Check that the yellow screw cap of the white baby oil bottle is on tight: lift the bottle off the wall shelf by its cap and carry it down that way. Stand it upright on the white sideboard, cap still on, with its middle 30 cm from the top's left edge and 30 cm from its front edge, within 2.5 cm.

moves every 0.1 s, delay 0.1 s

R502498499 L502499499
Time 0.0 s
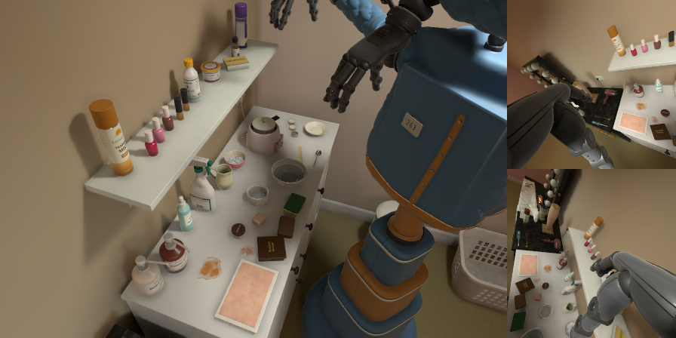C543 R529586495500600500411500454096t517487622i529606624m506607625r482607621e574586562 L550589403500600500589500546096t517513622i529394624m506393625r482393621e610546345

R501499499500501500500t500506502i499494501m500494500r501494500
R499500500500502500500t500511502i499489501m500488500r501488500
R495501500499504501500t500512501i499488501m500488500r501488500
R491501501499507501500t500512500i499488500m500488500r501489500
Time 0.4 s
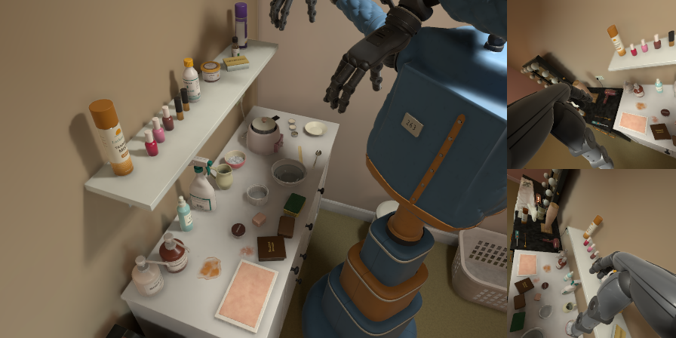C543 R528586495500600500410500456086t517495624i528597625m506598625r483598621e574585562 L550589403500600500589500546096t517513622i529394624m506393625r482393621e610546345

R487503501499510501500t500510500i499488500m500488500r501488500
R482505501498512501500t500511500i499490500m500489500r501489500
R478506501497514501500t500511500i500495500m500497500r501494500
R475506502497517501500t500501500m500499500r500499500
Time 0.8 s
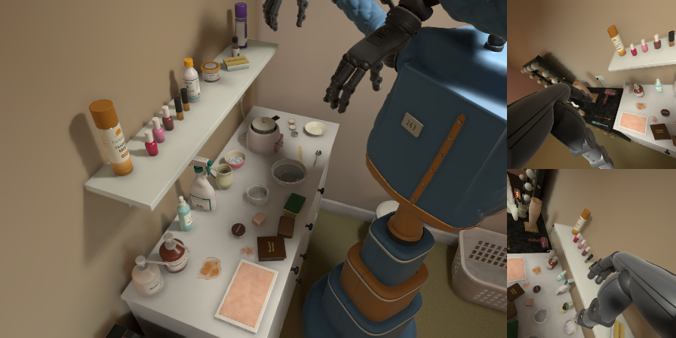C543 R520589495499600497404498471058t517509624i527583625m506584625r484584621e574584562 L550589403500600500589500546096t517513622i529394624m506393625r482393621e610546345

R474506502497518502500t500502500i500498500m500498500r500499500
R473507502497518502500t501514498i499490499m500493499
R473507502497518502500t500501500i500499500m500498500
R474507502497518502500i500503500
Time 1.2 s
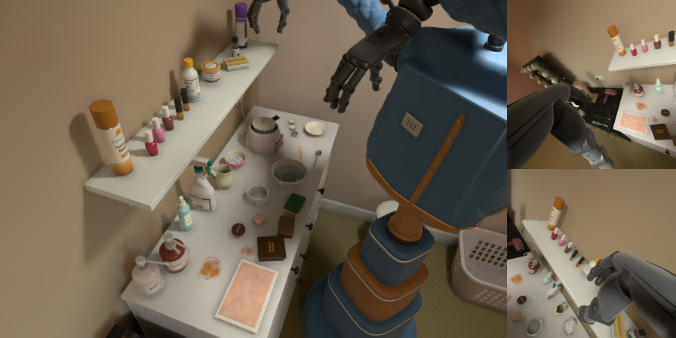C543 R506593497495600493400496502043t518519623i526577624m506580624r484583621e573578560 L550589403500600500589500546096t517513622i529394624m506393625r482393621e610546345

R474507502497518502500
R473507502497518501500i500502500
R473507502497518501500
R474507502497517502500
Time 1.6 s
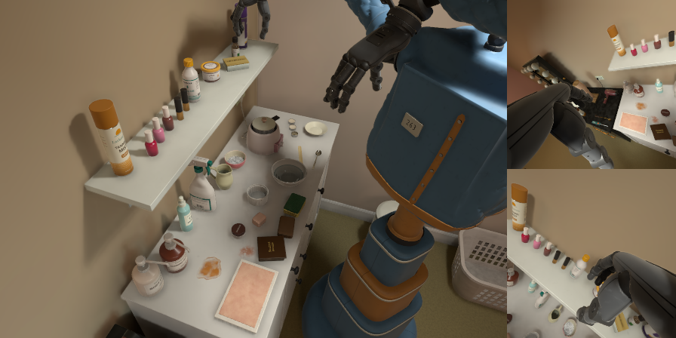C543 R493597498492599490404495529053t517512624i527582625m506582625r484582621e570568555 L550589403500600500589500546096t517513622i529394624m506393625r482393621e610546345

R474507503497517502500
R474507503497518502500
R473507502497518502500
R473507501497518502500
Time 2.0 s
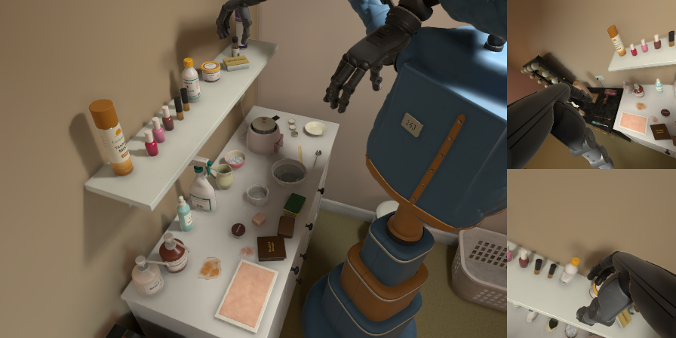C543 R480600499487598489416495554053t517512624i527582625m506582625r484582621e565560547 L550589403500600500589500546096t517513622i529394624m506393625r482393621e610546345

R474507502497518502500
R474507502497518502500
R474507502497518502500
R474506502497517502500
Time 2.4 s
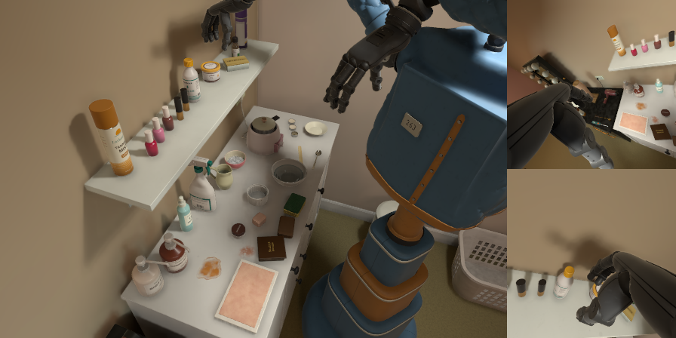C543 R469604500483598488431496573053t517512624i527582625m506582625r484582621e558555538 L550589403500600500589500546096t517513622i529394624m506393625r482393621e610546345

R475506502497516501500
R478506502497515501500
R482504501498513502500
R486502501498510502500
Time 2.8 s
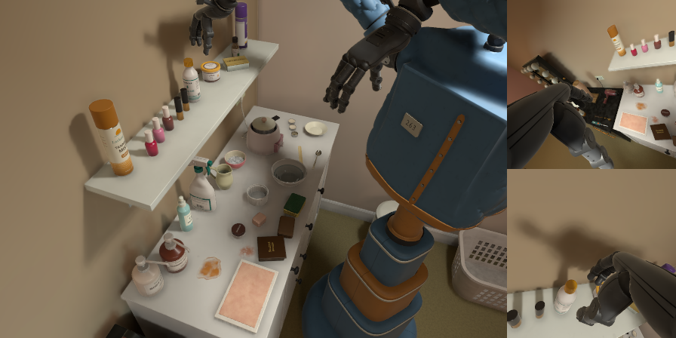C543 R457608501478597489453499588053t517512624i527582625m506582625r484582621e548554525 L550589403500600500589500546096t517513622i529394624m506393625r482393621e610546345

R491501501499507501500
R495501501500505500500
hold
hold
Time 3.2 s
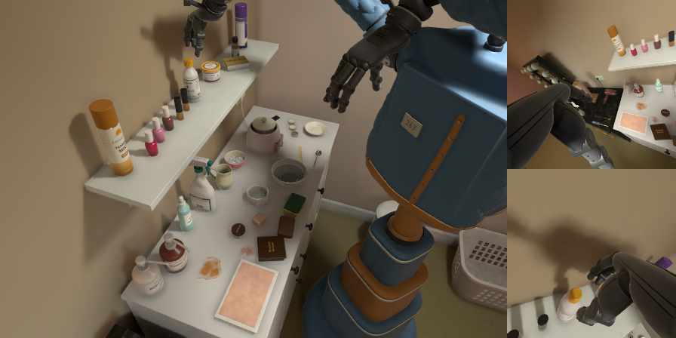C543 R453609502477597490460500591053t517512624i527582625m506582625r484582621e545555521 L550589403500600500589500546096t517513622i529394624m506393625r482393621e611545345

R502498499500500501500
hold
Rm500499500
R501500500t500505500i500495500m500495500r500495500
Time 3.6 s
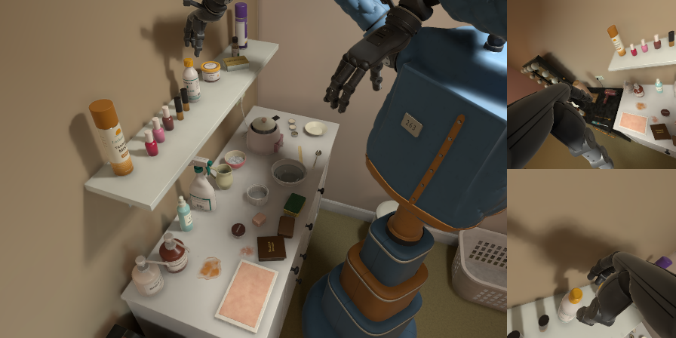C543 R453609502476597490460500592053t517512624i527582625m506582625r484582621e545555520 L550589403500600500589500546096t517513622i529394624m506393625r482393621e611546345

R500502500
R497507500i500495500m500495500r500495500
R493512499499500500500t500501500i500499500m500499500r500496500
R492515498t500508499i500495500m500497500
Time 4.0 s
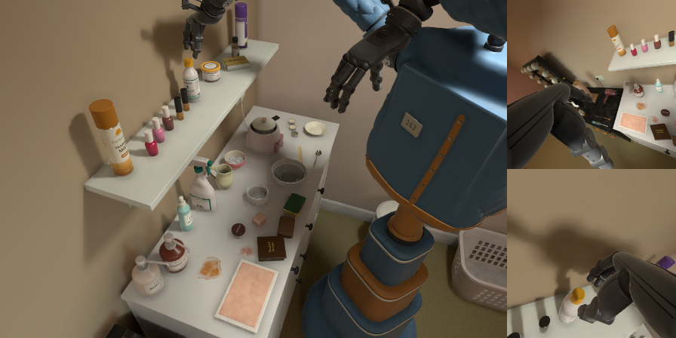C543 R451612502476597490460500592044t517516624i526577625m506577625r485577621e544555520 L550589403500600500589500546096t517513622i529394624m506393625r482393621e610546345

R493517497t500502500i500498500m500499500
R496514498t500506499i500496499m500497499
R499509498t500498500i500501500m500499500
R501503499m500501500
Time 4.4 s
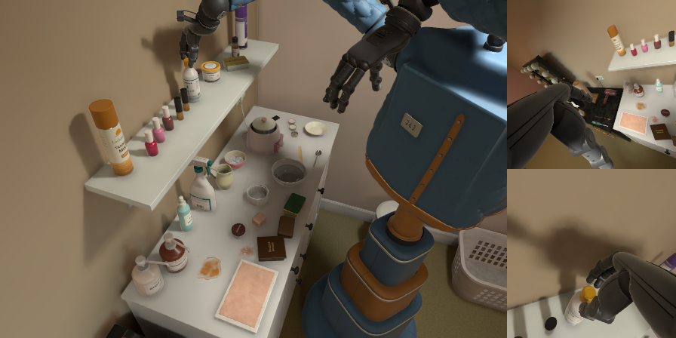C543 R448619501476597489460501592036t517521623i526573624m506574624r485575621e540559518 L550589403500600500589500546096t517513622i529394624m506393625r482393621e610546345

Rm500501500
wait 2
R502499499
Rt500501500i500499500r500499500
Rt500505500i500495500m500496500r500495500
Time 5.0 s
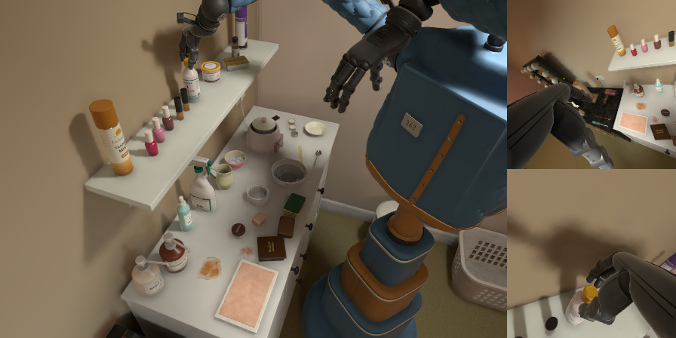C543 R447620501476597489460501592040t517519623i526575625m506575624r485575621e540559517 L550589403500600500589500546096t517513622i529394624m506393625r482393621e611546345

Rr500495500
Rt500505500i500495500m500496500r500494500
Rt500504500i500495500m500496500r500494500
Rt500504500i500495500m500496500r501494500
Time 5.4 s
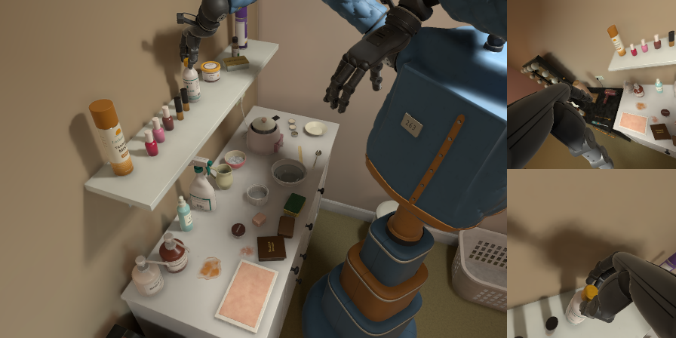C543 R447620501476597489460501592030t517524623i526570625m506571624r485570621e540559517 L550589403500600500589500546096t517513622i529394624m506393625r482393621e611546345

Rt500504500i499495500m500496500r501494500
Rt500499500i500497500m500496500r501494500
Ri500500499m500496501r501494500
Rm500496501r501494500
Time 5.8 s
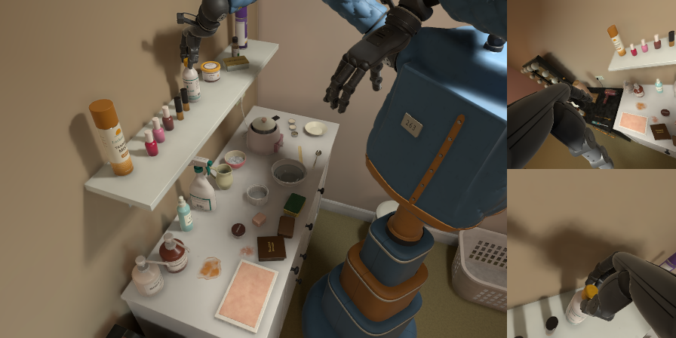C543 R447620501476597489460501592025t517525624i525565625m506566624r486561621e540559517 L550589403500600500589500546096t517513622i529394624m506393625r482393621e611546345

Rt500507499i500496499m500500499r500499500
Rt501517496i499490498m500498498
Rt501517496
R502497499t502517495i499490497m500495498
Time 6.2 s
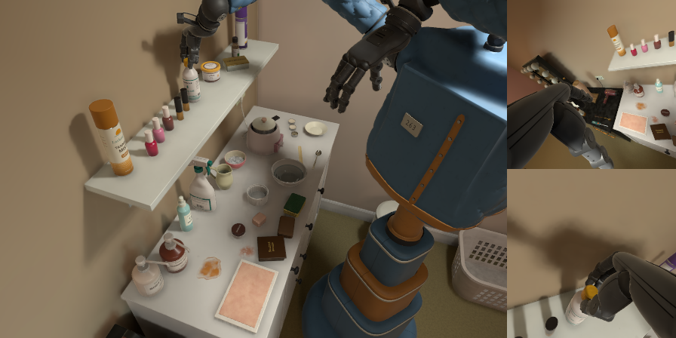C543 R447620501476597489460501592023t516526624i525565624m506566624r486559621e540559517 L550589403500600500589500546096t517513622i529394624m506393625r482393621e610546345

R502495500t502518495i499489497
R502491500t503518495i499488497m500494498
R503487499t503518495
R503484499t503520494i499486496m500493498
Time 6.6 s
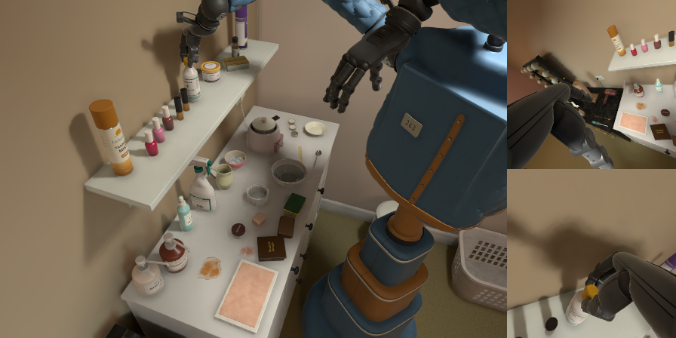C543 R447619501476597489460501592021t516527623i525565625m506566624r486559621e540559517 L550589403500600500589500546096t517513622i529394624m506393625r482393621e611546345

R503483499501501500500
R502486499t503523493i499485495m500493497
R502491499t504525492i499484495m500492497
R502494500
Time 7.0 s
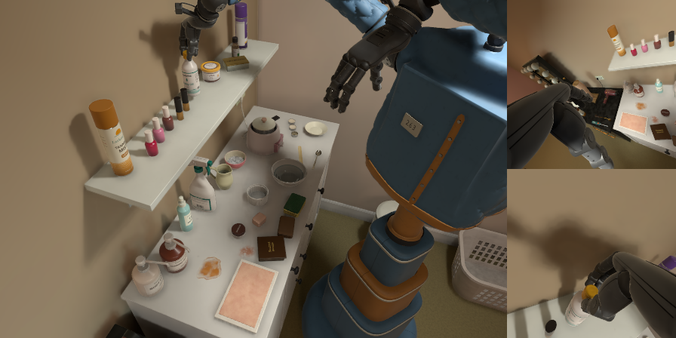C543 R448613501476597490460500592021t516527623i525564625m506566625r486559621e541557516 L550589403500600500589500546096t517513622i529394624m506393625r482393621e611545345

Ri499484494
hold
hold
hold
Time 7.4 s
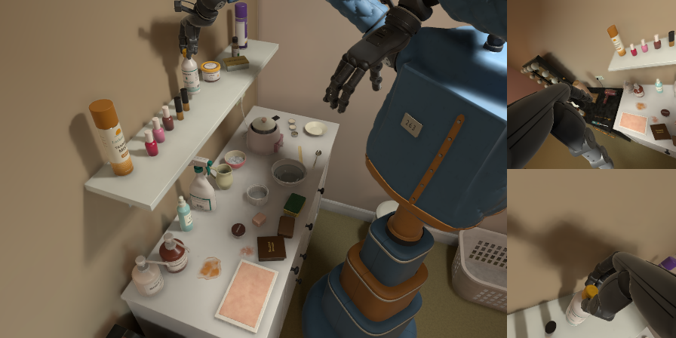C543 R447612501477597490461500592021t516527623i525564625m506565624r486559621e541557516 L550589403500600500589500546096t517513622i529394624m506393625r482393621e611546345

hold
R503497499
R504496499
hold
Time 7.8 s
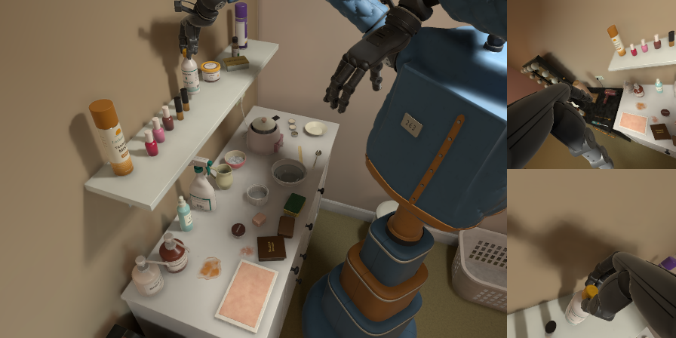C543 R448612501477597490461500592021t516527623i525564625m506565624r486559621e541557516 L550589403500600500589500546096t517513622i529394624m506393625r482393621e611546345

hold
R503497499
R504495499
R506490499500499501500
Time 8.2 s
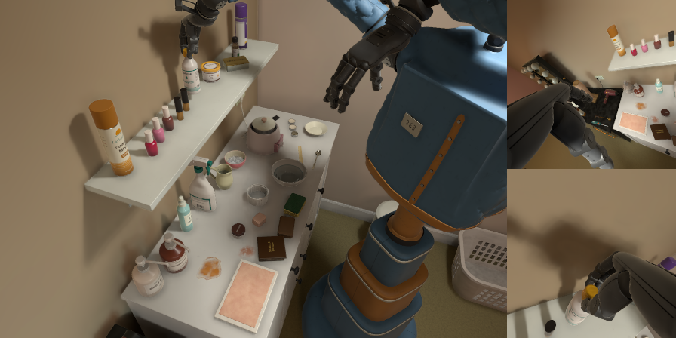C543 R448611501477597490461500592021t516527623i525564625m506565624r486559621e541556516 L550589403500600500589500546096t517513622i529394624m506393625r482393621e611546345

R509483500500498501500e505497506
R514477500500497500500e508496509
R523475500500494500500
R533476500500491500500
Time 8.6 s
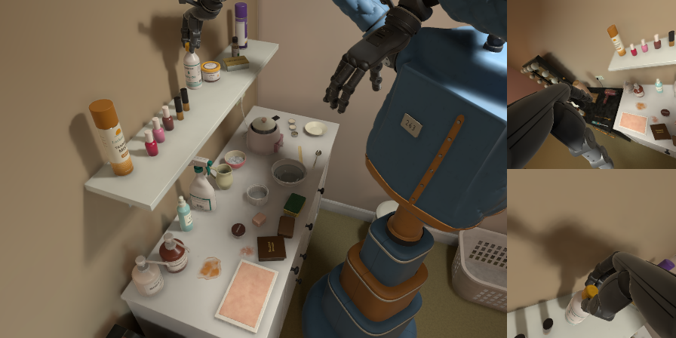C543 R451606501476597489458500591021t516527623i525564625m506565624r486559621e544555519 L550589403500600500589500546096t517513622i529394624m506393625r482393621e611546345

R544484501500487499500
R551494502500483499500
R554502502500482499500
R552507500500482499500 L502499500
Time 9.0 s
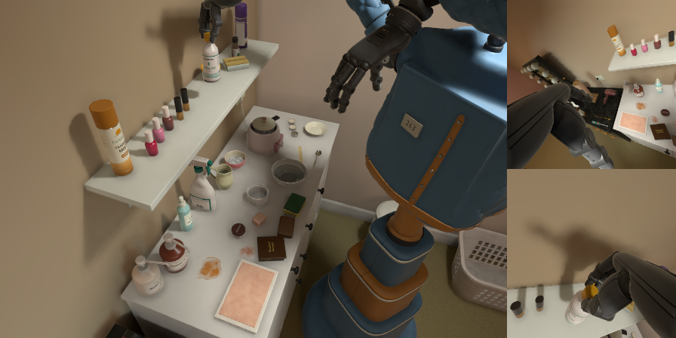C543 R468600501479597485441500581021t516527623i525564625m506565624r486559621e557554535 L550589403500600500589500546096t517513622i529394624m506393625r482393621e611546345

R547516496500481499500t505525492e519538541
R541525492500481499500
R533534488500482499500
R527541484500483499500
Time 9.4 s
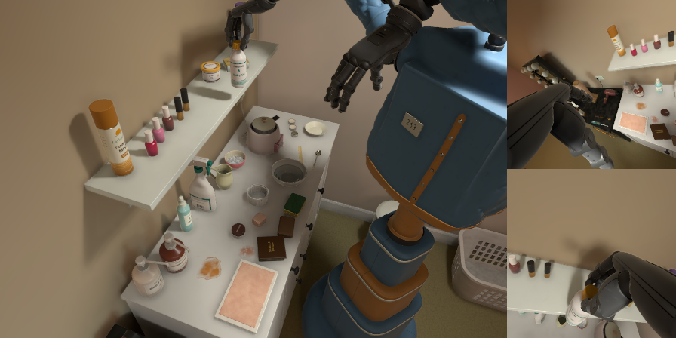C543 R488607500484597480421500562021t517527623i525564625m506565624r486559621e567569554 L551589403500600500589500546096t517513622i529394624m506393625r482393621e610545345

R521544481500485499500
R516545480500486499500
R512546480500487499500
R508546480500488500500
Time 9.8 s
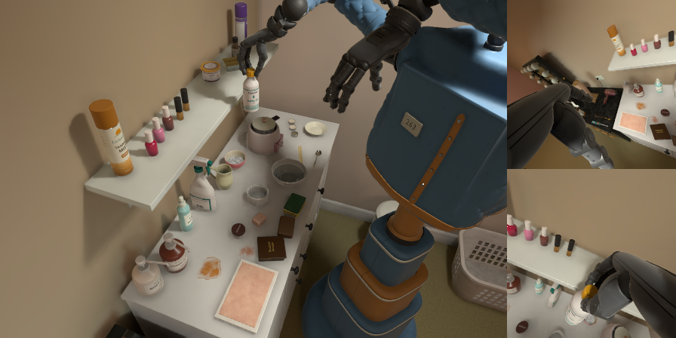C543 R497627492490597477409501541021t517528624i525564625m506565624r486559621e568583559 L550589403500600500589500546096t517513622i529394624m506393625r482393621e610546345

R505547480500489500500
R503548480500489500500
R501547479500490500500
R499546479500490500500
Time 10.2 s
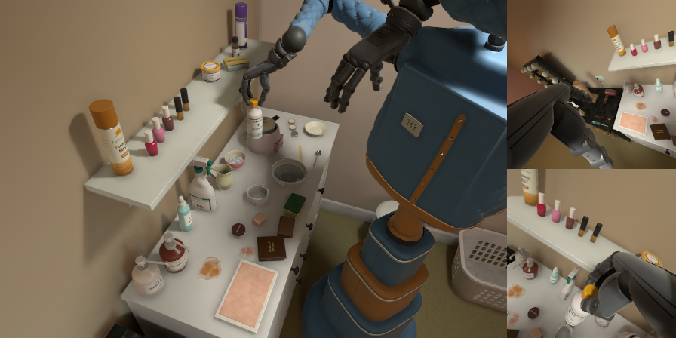C543 R499648483495597475403501524021t517528624i525564625m506565624r486559621e563592558 L550589403500600500589500546096t517513622i529394624m506393625r482393621e610545345

R497545477499490500500
R495544476500491500500
R493543475500492501500
R490542475500492501500
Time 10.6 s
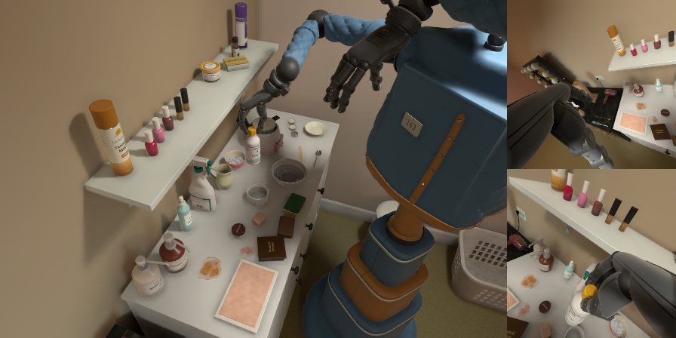C543 R497669473499597475400502509021t517528624i525564625m506565624r486559621e557614554 L550589403500600500589500546096t517513622i529394624m506393625r482393621e610545345

R486539474500492500500
R483536472500493500500
R479533471500494501500
R476529471500495501500
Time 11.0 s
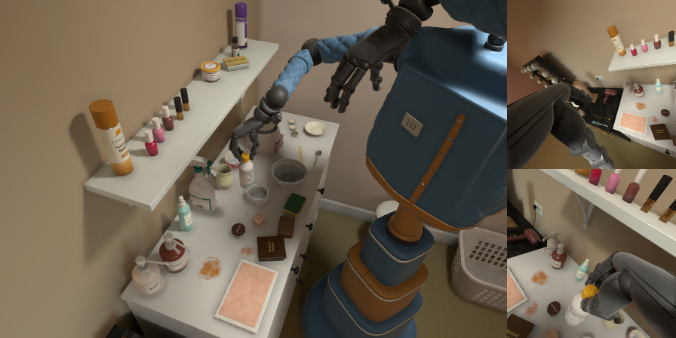C543 R491688462503597475400502498021t517528624i525564625m506565624r486559621e553634543 L550589403500600500589500546096t517513622i529394624m506393625r482393621e610545345

R473524472499497501500
R470521472499498501500
R469519473500498501500
R469519474
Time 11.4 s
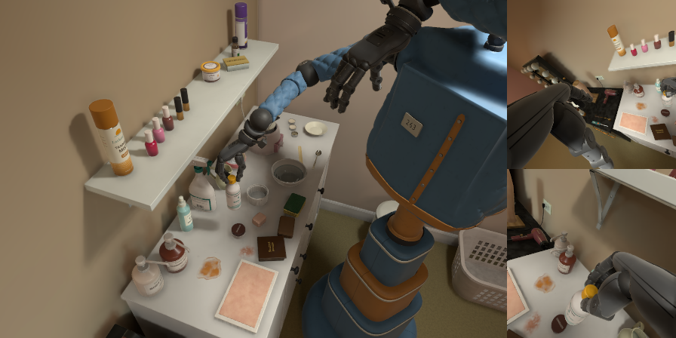C543 R479701449504597475400502491021t517528624i525564625m506565624r486559621e548646527 L550589403500600500589500546096t517513622i529394624m506393625r482393621e610545345

R471520476500499501500
R474522479
R478524482499499501500
R483526486
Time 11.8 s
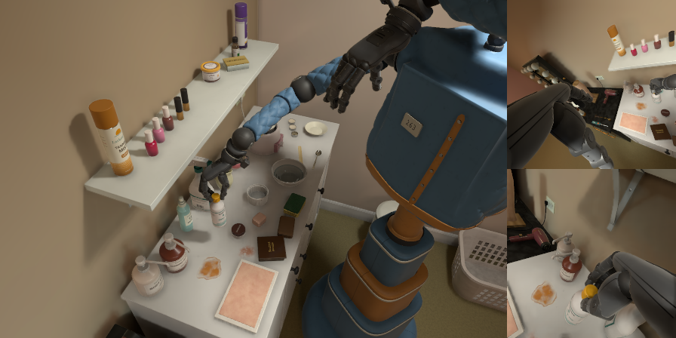C543 R466711439504597476401502489021t517528624i525564625m506565624r486559621e542650509 L550589403500600500589500546096t517513622i529394624m506393625r482393621e610545345

R490526493
R496526498
R499524500
R500521500
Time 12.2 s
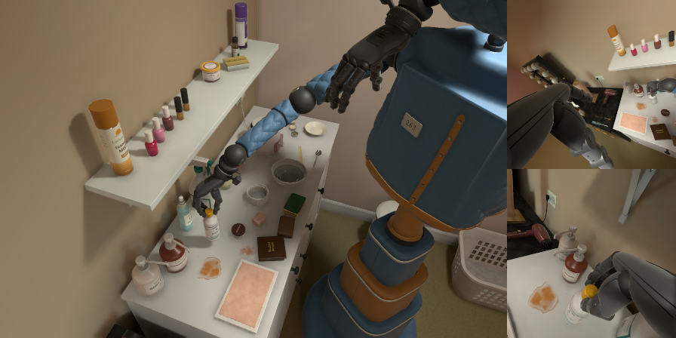C543 R461724434505597475401502487021t517528624i525564625m506565624r486559621e541652496 L550589403500600500589500546096t517513622i529394624m506393625r482393621e610545345

R501514500
R501507500
R501502501
hold
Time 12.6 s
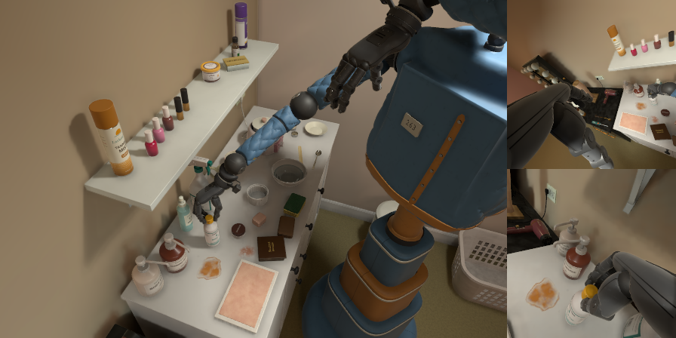C543 R460733434504597475401501488021t517528624i525564625m506565624r486559621e541653489 L550589403500600500589500546096t517513622i529394624m506393625r482393621e610545345

R502497500
hold
hold
hold
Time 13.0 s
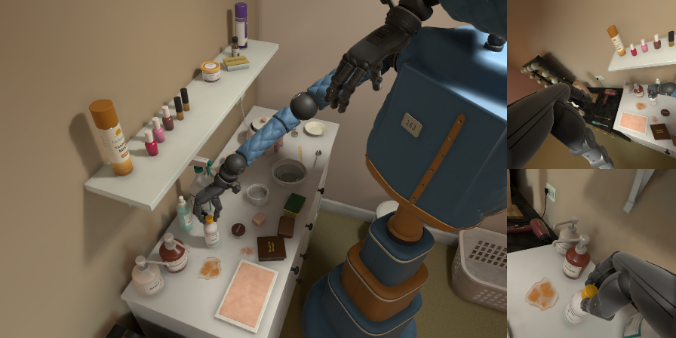C543 R460733435504597475401501488021t517528624i525564625m506565624r486559621e542653490 L550589403500600500589500546096t517513622i529394624m506393625r482393621e610545345

hold
R502499500
R502501500
R502502499t503524492i499483494
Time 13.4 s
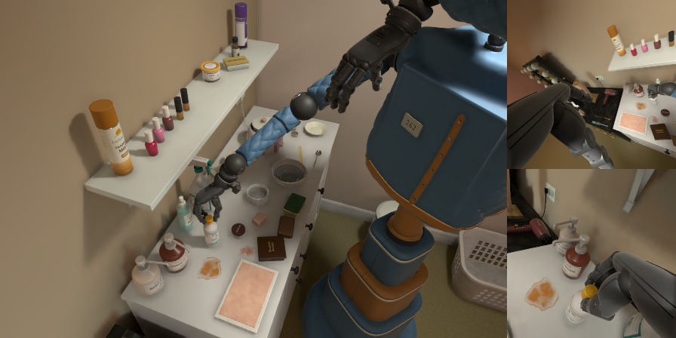C543 R460733435504597475401501488021t517528624i525564625m506565624r486559621e542653489 L550589403500600500589500546096t517513622i529394624m506393625r482393621e610545345

R502503499
R502503500
R502503500
R503505501
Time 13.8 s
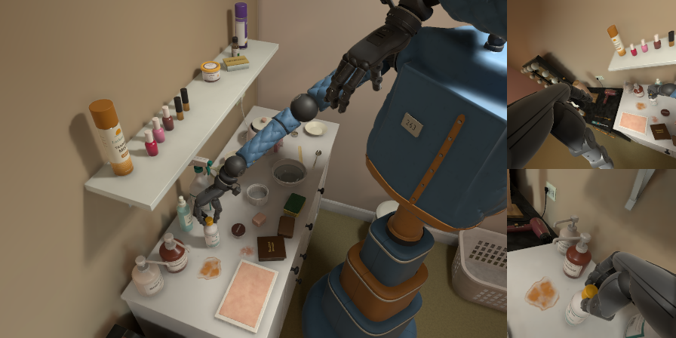C543 R460735434504597474401501488020t517528623i525564625m506565624r486559621e541653487 L551589403500600500589500546096t517513622i529394624m506393625r482393621e610545345

R502497501
R503497501
hold
hold
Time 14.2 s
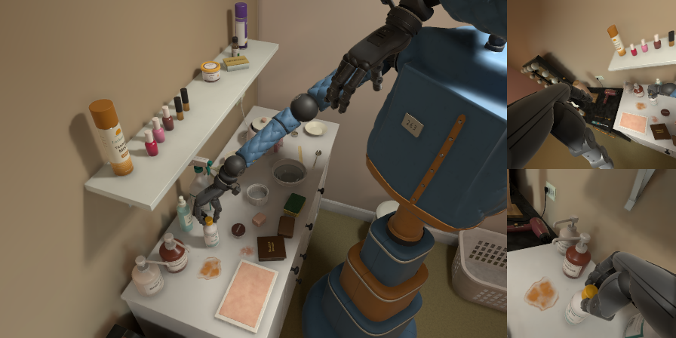C543 R460735434504597475401501488020t517527623i525564625m506565624r486559621e541653487 L550589403500600500589500546096t517513622i529394624m506393625r482393621e610545345

hold
hold
R503499500t503518495i499487496m500495498
Rt501506499i500496499m500498500
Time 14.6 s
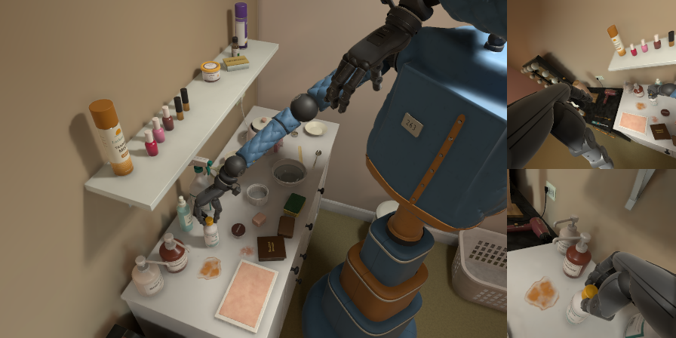C543 R460735434504597475401501488021t517527624i525564625m506565624r486559621e541653487 L551589403500600500589500546096t517513622i529394624m506393625r482393621e610545345

Rt500499500i500501500m500501500
R502498500t500499500i500501500r500502500
R502497500t500499500i500502500m500502500r500503500
R502496500t500498500i500502500m500503500r500504500
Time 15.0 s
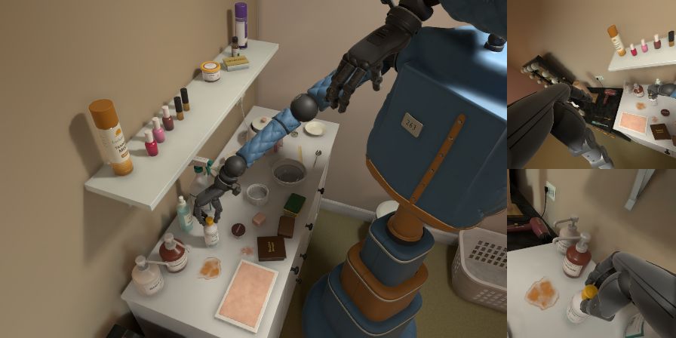C543 R460735434504597475401501488024t517525624i525566625m506566624r486560621e541653487 L551589403500600500589500546096t517513622i529394624m506393625r482393621e610545345

R502494500t500495500i501506500m500506500r499507500
R502489500t500490500i501511500m500511500r499512500
R502482500t500487500i501515500m500515500r498517500
R503475499t500485500i502516500m500517500r498520500
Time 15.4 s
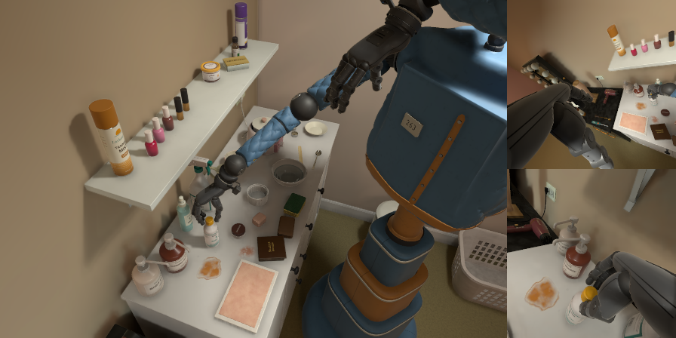C543 R460733434504597475401501488036t517520624i526572625m506573625r486568621e541653489 L550589403500600500589500546096t517513622i529394624m506393625r482393621e610545345

R509468497t500483500i502517500m500517500r499516500
R518466494t500482500i502517500m500517500r498519500
R528472490t500483498i502516499m500517500r498519499
R534479487t501488498i501512499m500512500r499513499
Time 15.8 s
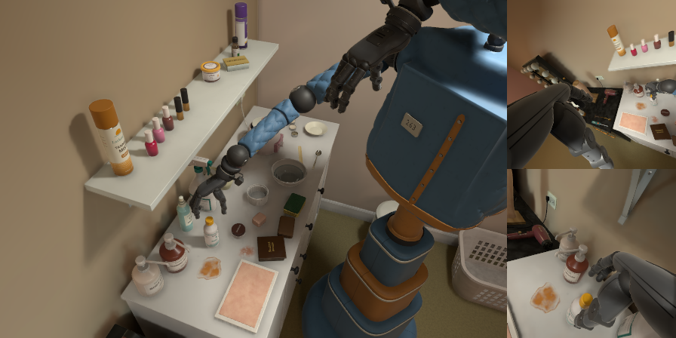C543 R464721433504597475401501488079t516499624i528594625m506595625r483591622e542652500 L550589403500600500589500546096t517513622i529394624m506393625r482393621e610545345

R533486487r499508499
R526490490r500504500
R518493493
R511495495
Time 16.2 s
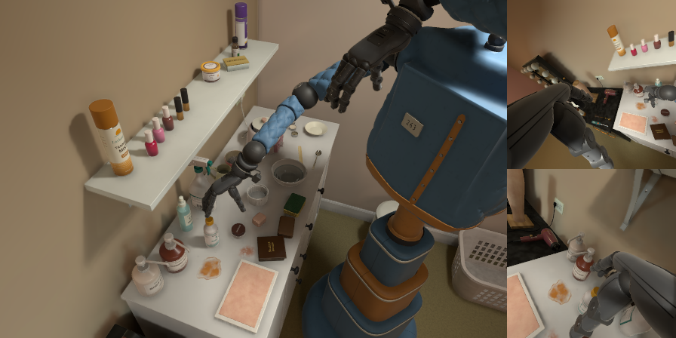C543 R476714428503597475401501488096t517488622i529605624m506606625r482606621e545654506 L551589403500600500589500546096t517513622i529394624m506393625r482393621e610545345

R506497498
hold
hold
hold
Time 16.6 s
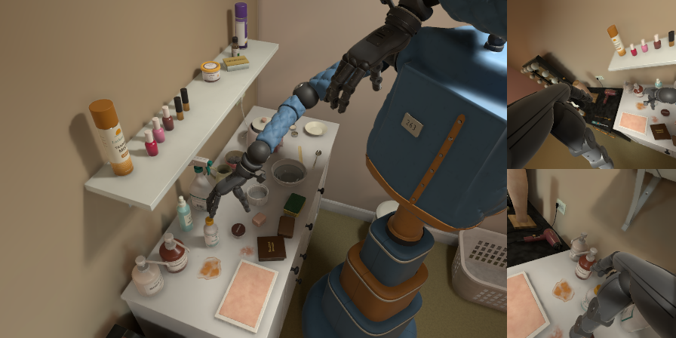C543 R479713427504597475401501488096t517488622i529605624m506606625r482607621e545654507 L550589403500600500589500546096t517513622i529394624m506393625r482393621e610545345

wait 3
R500499500
hold
R502498499
hold
